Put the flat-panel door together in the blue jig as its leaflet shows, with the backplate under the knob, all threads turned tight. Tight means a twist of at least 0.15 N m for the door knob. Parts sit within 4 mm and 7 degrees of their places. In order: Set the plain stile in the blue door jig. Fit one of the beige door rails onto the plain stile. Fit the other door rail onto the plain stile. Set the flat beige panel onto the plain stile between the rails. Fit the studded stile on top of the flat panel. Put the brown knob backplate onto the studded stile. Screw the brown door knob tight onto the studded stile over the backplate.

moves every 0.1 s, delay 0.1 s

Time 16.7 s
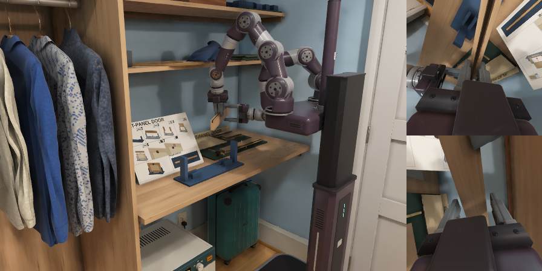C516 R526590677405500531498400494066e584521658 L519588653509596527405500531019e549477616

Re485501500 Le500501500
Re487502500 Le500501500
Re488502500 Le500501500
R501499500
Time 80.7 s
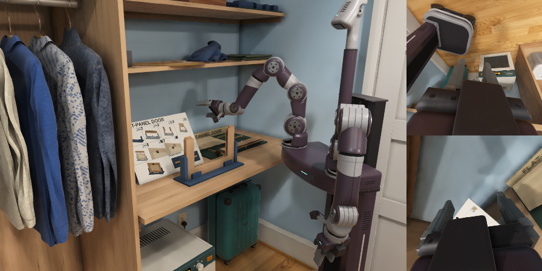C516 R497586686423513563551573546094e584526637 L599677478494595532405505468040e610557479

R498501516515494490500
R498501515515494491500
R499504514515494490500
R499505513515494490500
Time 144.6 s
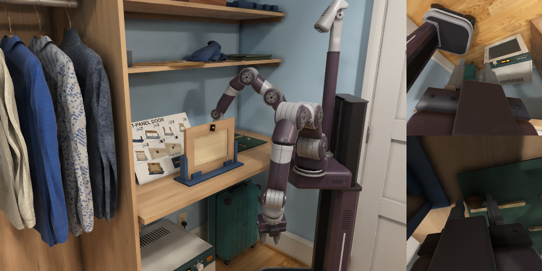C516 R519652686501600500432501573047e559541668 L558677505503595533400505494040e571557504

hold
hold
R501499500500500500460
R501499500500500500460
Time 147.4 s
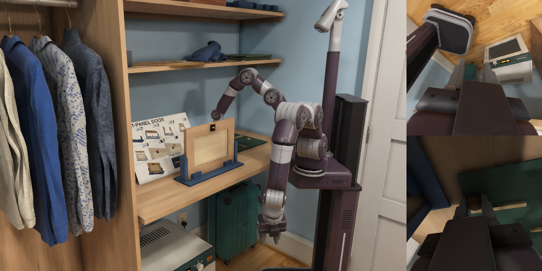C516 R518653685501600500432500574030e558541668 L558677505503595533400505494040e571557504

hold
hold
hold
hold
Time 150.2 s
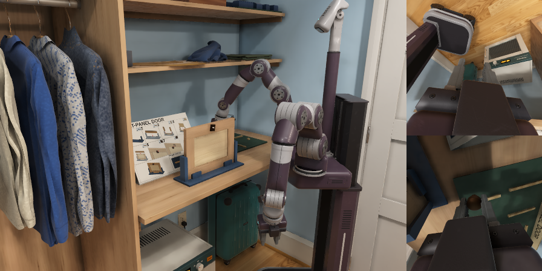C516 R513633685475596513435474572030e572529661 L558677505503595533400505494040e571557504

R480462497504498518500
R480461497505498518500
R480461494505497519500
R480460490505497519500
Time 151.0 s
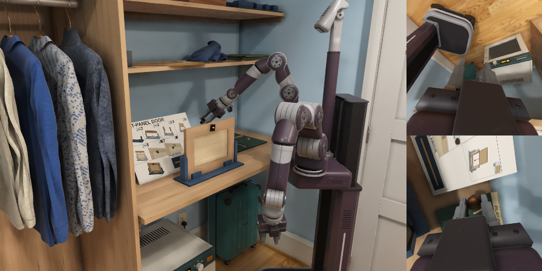C516 R496600677429567519454434560030e590521652 L558677505503595533400505494040e571557504

R486464470505493517500
R488465469506493517500
R492468473508496516500
R496471477511500514500
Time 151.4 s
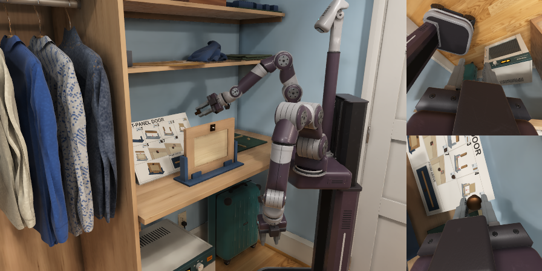C516 R490586665413546517467420550030e596519649 L558677505503595533400505494040e571557504

R501476477513503511500
R505482472515504509500
R507487462517502508500
R507491454517500507500
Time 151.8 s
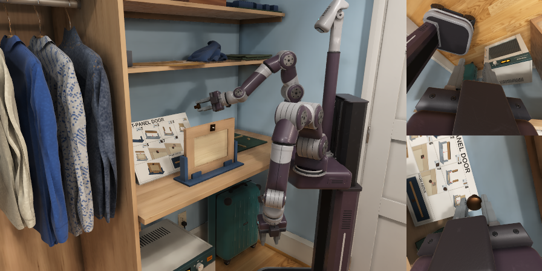C516 R491576653408528528482407533030e599519646 L558677505503595533400505494040e571557504

R507494449517500507500
R508496448516501507500
R510498449515503507500
R513501451513506509500
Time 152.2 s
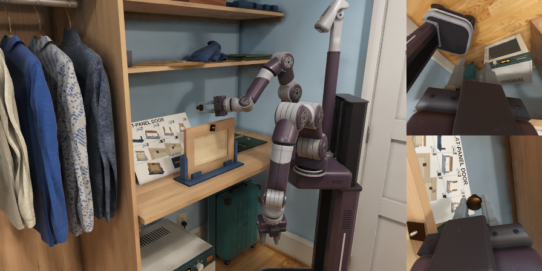C516 R494574632407512535491401510030e593520638 L558677505503595532400505494040e571557504

R519510457509510509500
R525519465506514508500
R529530479503516505500
R529539494500518502500
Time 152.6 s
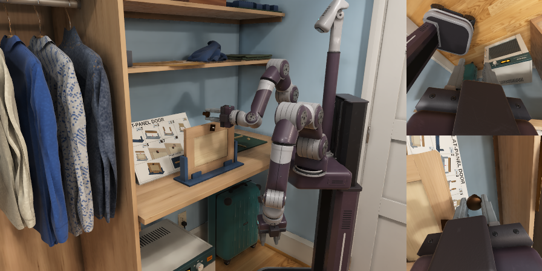C516 R503580615414497551502400498030e584528620 L558677505503595533400505494040e571557504

R528544507498519499500
R526544514497518497500
R516528511497511498500
R506511506
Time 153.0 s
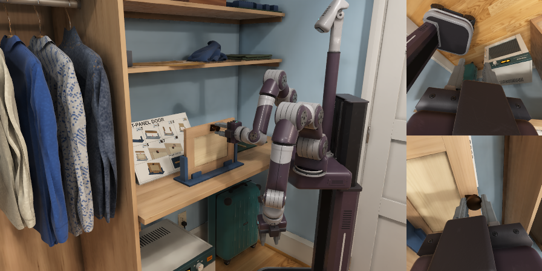C516 R515597617429500571500400499030e578538605 L558677505503595533400505494040e571557504

hold
hold
hold
hold
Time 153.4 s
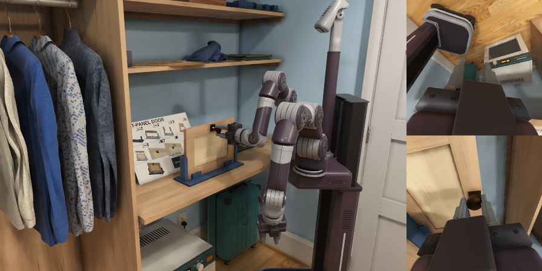C516 R515598617431501572499400500030e578540604 L558677505503595533400505494040e571557504

R500500501
R500500501
hold
hold
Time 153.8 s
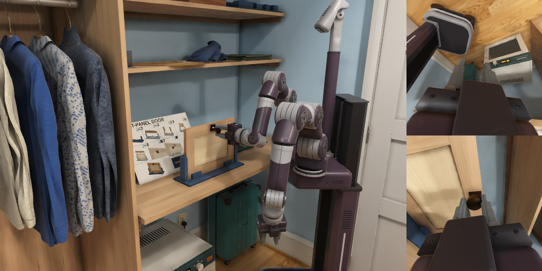C516 R515599617431501572499400500030e577540604 L558677505503594533400505494040e571557504

R503499510501501501500
R505499518
R502499517
R499499511
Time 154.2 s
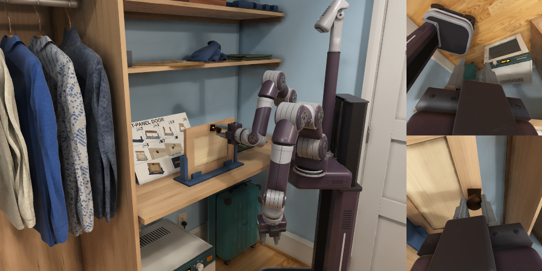C516 R516599622431499572500400499030e577539605 L558677505503594533400505494040e571557504

R498499505
hold
R501499501
hold
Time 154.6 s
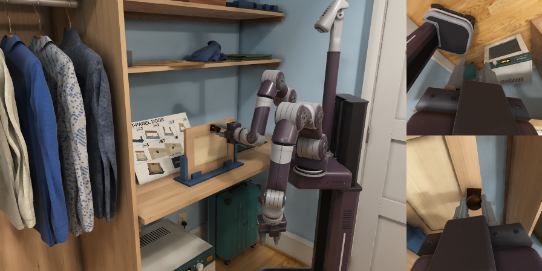C516 R515599623431499573500400499030e576539607 L558677505503594533400505494040e571557504

hold
hold
hold
R500499502499501500500
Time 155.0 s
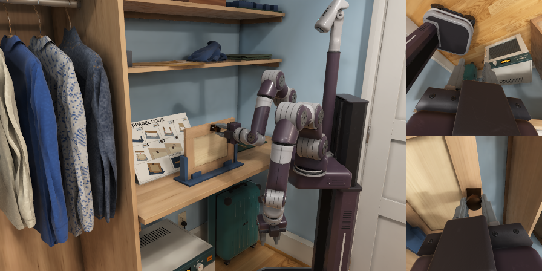C516 R515598624431499573500400499030e576539607 L558677505503595533400505494040e571557504

R499499503
R499500503
R500500503
R500499503
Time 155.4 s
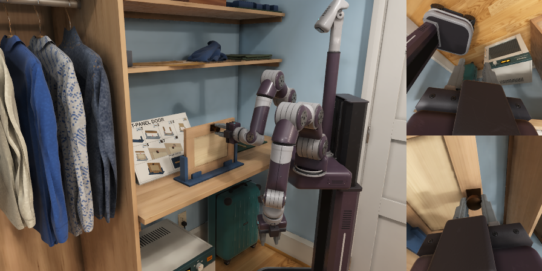C516 R514599624432500573500400500030e576539607 L558677505503594533400505494040e571557504

hold
R499499502
R499499502
R500499503
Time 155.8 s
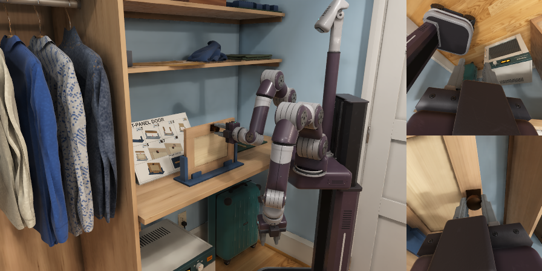C516 R513598625432500573500400500030e576539607 L558677505503594533400505494040e571557504

R500499503
R500500503
R500500502500500501500
hold
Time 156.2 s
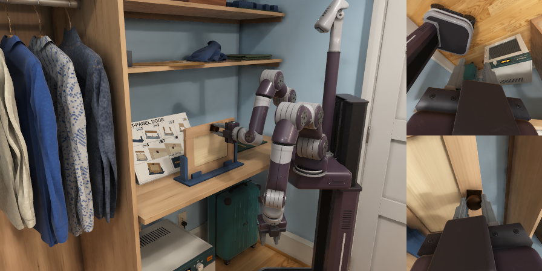C516 R513598625432500573500400500030e575539608 L558677505503594533400505494040e571557504

R501499501
hold
hold
hold
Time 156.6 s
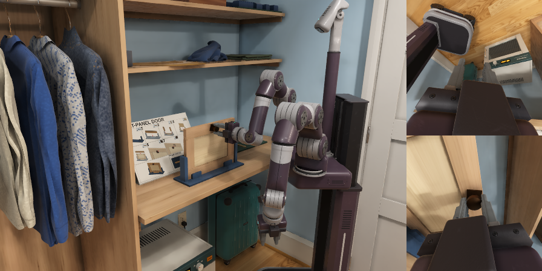C516 R513598625432500573501400500030e575539608 L558677505503594533400505494040e571557504

hold
R502499502
hold
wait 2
R501499501485500516500
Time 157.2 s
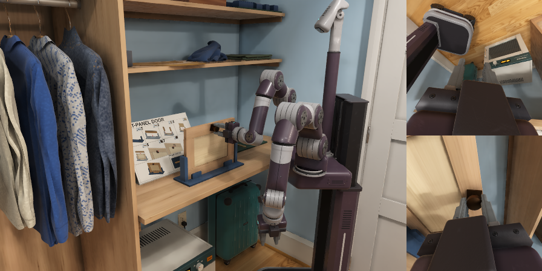C516 R513598626432500573501400500030e575539608 L558677505503594533400505494040e571557504

R501499501470500532500
R501498501464500538500
R501498501464500538500
R501499501463500539500
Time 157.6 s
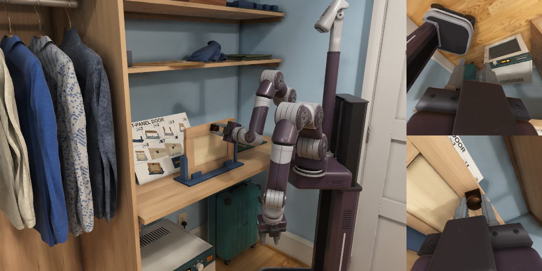C516 R513598626432500573535412533030e576539608 L558677505503594533400505494040e571557504

R501499501463500539500
R501499501463500539500
R501499501463500539500e499500500
R501499502464501538500
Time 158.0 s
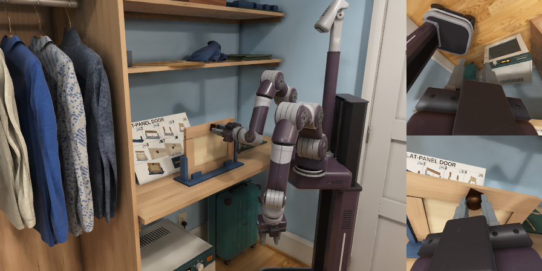C516 R513598625431500573570473566030e576540609 L558677505503594533400505494040e571557504

R501499502464501539500
R502499502463501539500
R502499501463500538500
R501498501464500539500
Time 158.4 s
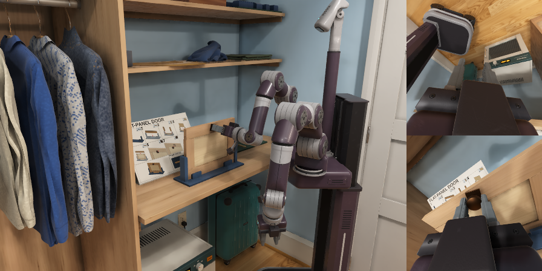C516 R513599626432500573564548560030e576540609 L558677505503594533400505494040e570557504

R501499501464500539500
R501499501464500539500
R501499501464500539500
R501499501463500539500
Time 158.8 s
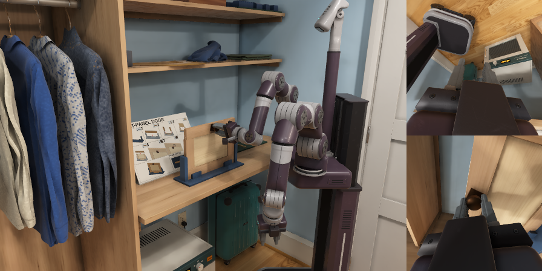C516 R513599625432500573520596519030e577541610 L558677505503594533400505494040e570557504

R501499501463500538500e500500500 Le500500501
R501499501464500538500
R500499501464500538500
R500499501464500539500
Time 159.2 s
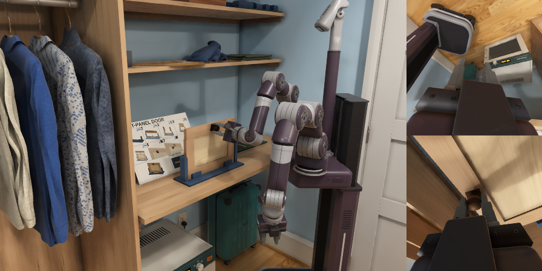C516 R513598625432500573465588468030e578541611 L558677505503595533400505494040e570557504

R501499501463500539500
R501500501463500539500
R501500502466501536500
R500499502478501522500
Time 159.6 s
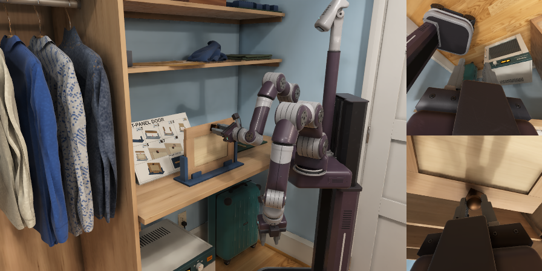C516 R513598625431499573430529434030e579542612 L558677505503594533400505494040e571557504

hold
hold
R501500501500501501500
hold
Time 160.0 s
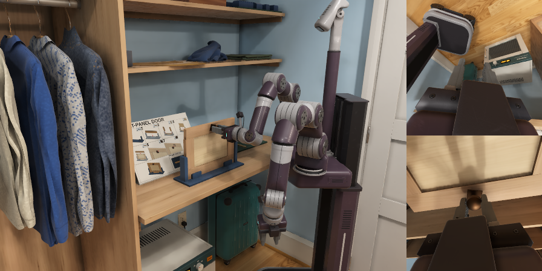C516 R513598626431500573427502431030e579543613 L558677505503594533400505494040e571557504

hold
hold
R500500502499500499512
R499501503502499497500
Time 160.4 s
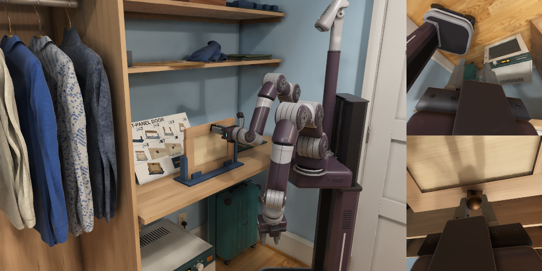C516 R513598625432499573427501432030e579543612 L558677505503594533400505494040e571557504

R499501503515499484500
R500500502529500470500
R501499501536500463500
R501500501537500462500
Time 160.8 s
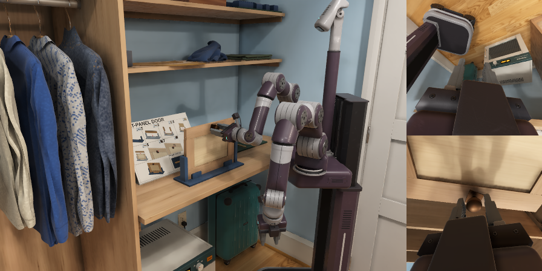C516 R512599626431500572434541437042e579542612 L558677505503595533400505494040e571557504

R501499501537500462500
R501499501537500462500
R501499501537499462500
R501500501537499461500
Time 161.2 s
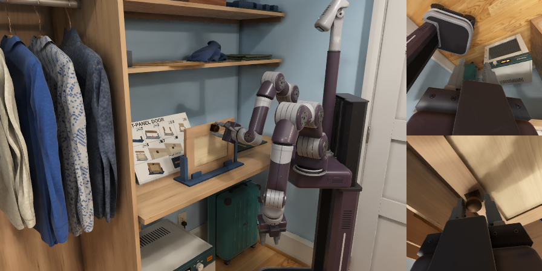C516 R512599626431500573474593475042e577541611 L558677505503595533400505494040e571557504

R501499501537500462500
R501499501537500462500
R501499501537499462500
R501499501537499462500
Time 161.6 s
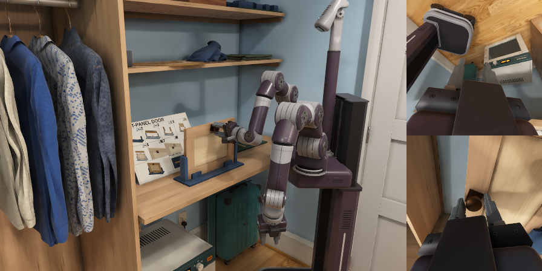C516 R512599626431501572530591528042e577540610 L558677505503595533400505494040e571557504

R501499501538500462500
R501499501537500462500
R501500501537500462500
R501499501537500462500
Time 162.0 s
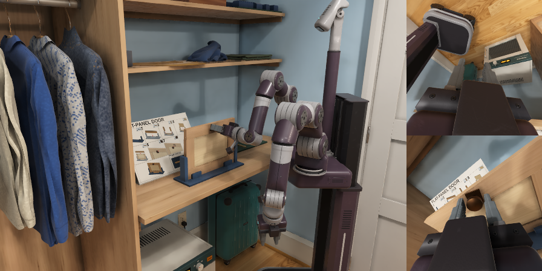C516 R512599626431500572568535565042e576539609 L558677505503595533400505494040e571557504

R501499502537500462500
R501499502537499462500
R501500501537499462500
R501500501537500462500
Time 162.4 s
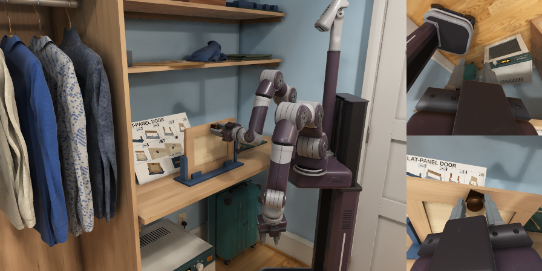C516 R512599626431500572565459563042e575539609 L558677505503595533400505494040e571557504

R502499501538500462500
R501499501537500462500
R501499501537500462500
R501499501537500462500
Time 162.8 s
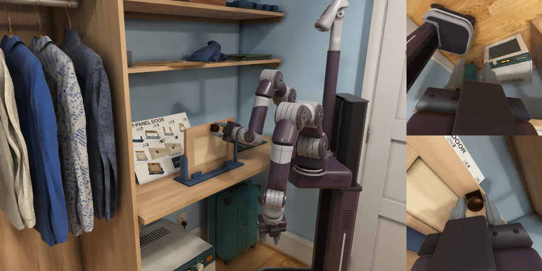C516 R512599626431501572525406524042e575538608 L558677505503594533400505494040e571557504

R501499501538499462500
R501499501535499465500
R501499501522500477500
R501500501508500492500
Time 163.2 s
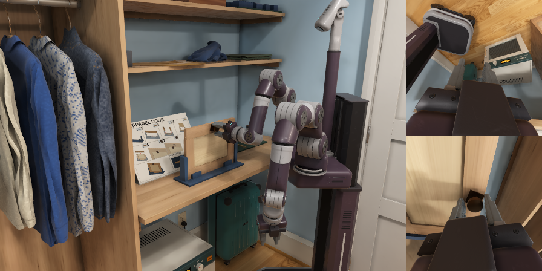C516 R512599626431500572473407475042e574538608 L558677505503594533400505494040e571557504

hold
R501499501500500501460
R501499501500500500460
R501499501500500500463
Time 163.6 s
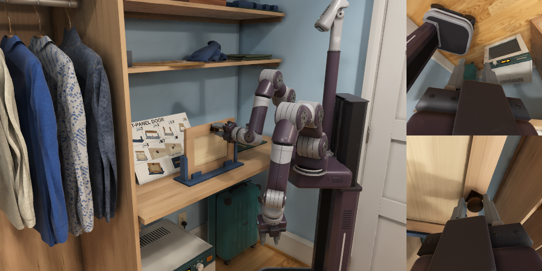C516 R512599626431500572470409472031e574538607 L558677505503594533400505494040e571557504

hold
R501499502497500503500
R501499502484500516500
R501500502470501531500
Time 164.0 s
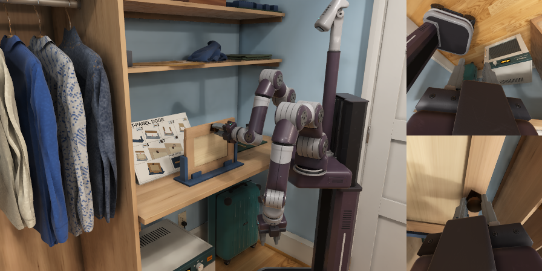C516 R512599626431500572474407475030e574538608 L558677505503594533400505494040e571557504

R501500501463501538500
R501500501462500538500
R501500502461500538500
R501500502461500538500
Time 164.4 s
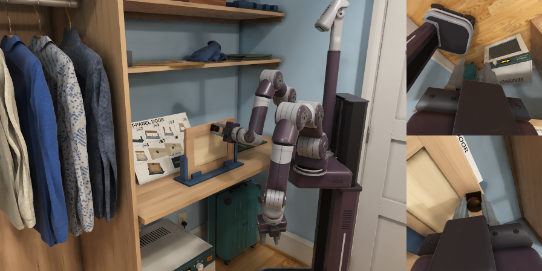C516 R512599626431499572528408526030e575539608 L558677505503594533400505494040e570557504

R501501502461500539500
R501501501461500539500
R500501501461500539500
R500500501461500539500
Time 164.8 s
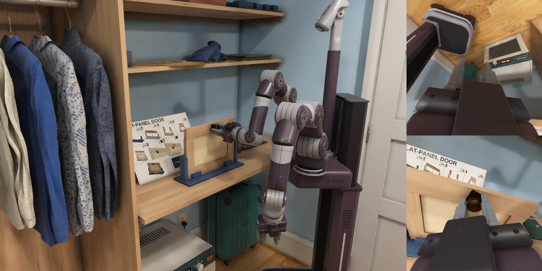C516 R512599626431500572567464564030e575539609 L558677505503594533400505494040e570557504

R500500501461500539500
R500500501461500539500
R500500501461501538500
R499500501461501539500
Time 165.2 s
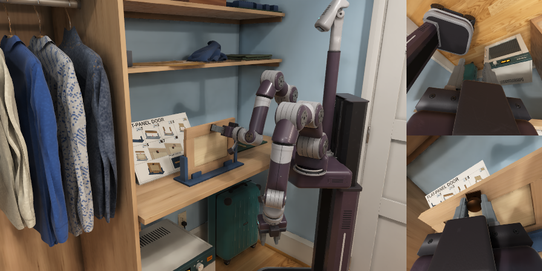C516 R512599626430500572565542563030e576540609 L558677505503594533400505494040e570557504

R500501501461501539500
R500501501461500539500
R500501501461500538500
R499501501461501538500
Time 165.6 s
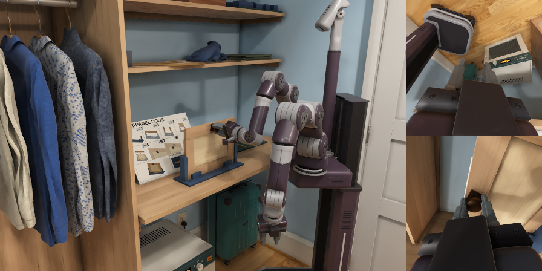C516 R512599626430500572523595522030e577540611 L558677505503594533400505494040e570557504

R500501501462501538500
R500500500461501539500
R500500500461500539500
R500500501462500539500
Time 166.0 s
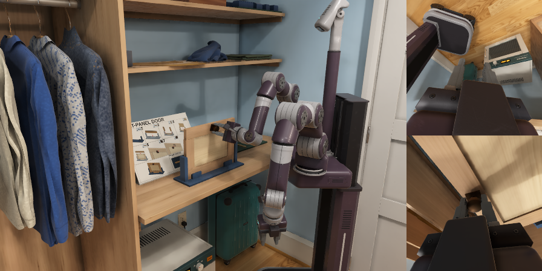C516 R512599626431501572467589468030e578541612 L558677505503594533400505494040e571557504

R500500501462501539500
R500500501461501539500
R500500501462501539500
R501499502464501537500
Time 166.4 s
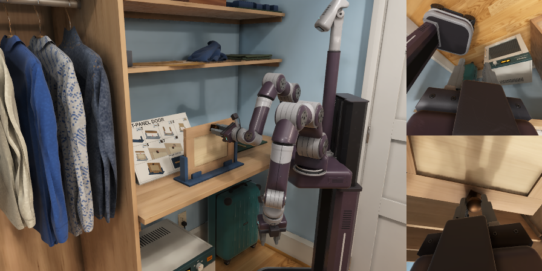C516 R512599626431500572431529433030e579543613 L558677505503594533400505494040e571557504

R501499502477501523500
hold
hold
hold
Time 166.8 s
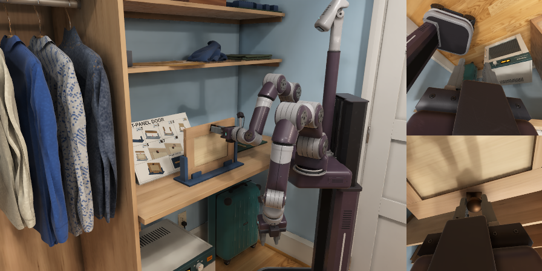C516 R512599626431501572428490431030e580544614 L558677505503594533400505494040e571557504

R502499501500501501512
R502499500503501498500
R502499500516500484500
R501499500529500470500
R501499501536500463500
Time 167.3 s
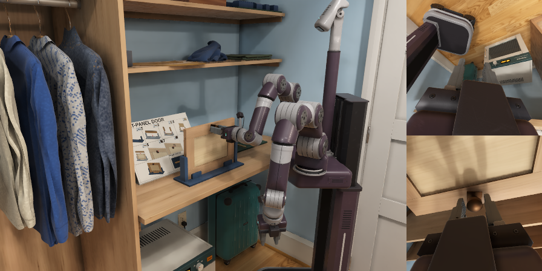C516 R512599626431500572428504431042e580544614 L558677505503595533400505494040e571557504

R501500501538500461500
R501500501538500461500
R501499501538500461500
R501499501538500461500
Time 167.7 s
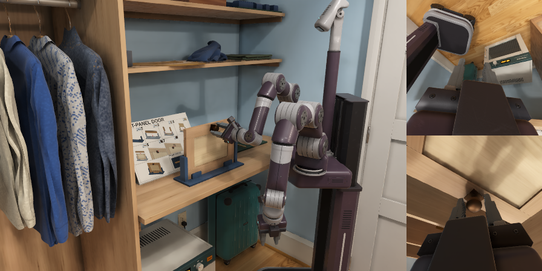C516 R512599625431500573450573453042e578542612 L558677505503595533400505494040e571557504

R501499501538499461500
R501499501538499461500
R501499501538500461500
R501500501537500462500
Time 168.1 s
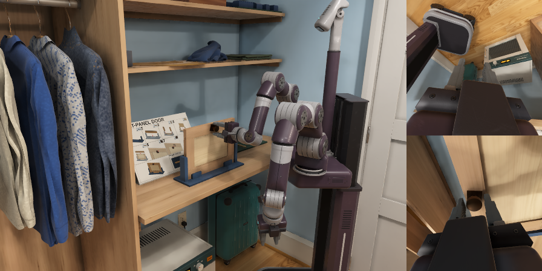C516 R512599626431500572503600504042e577541611 L558677505503595533400505494040e571557504

R501500501537500461500
R501499501538500461500
R501499502538500461500
R501499501538500461500
